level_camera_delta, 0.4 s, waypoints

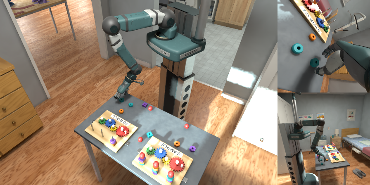R -142 968 1030, -20 96 21, -71 0 -71, 56, tips 16 11 125, 21 82 125, 4 82 125. Base. Camera 1020, -1 67 74, 100 2 0

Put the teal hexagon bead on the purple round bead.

R499514499500500500490t499504500i500494500m500495500 B500500500
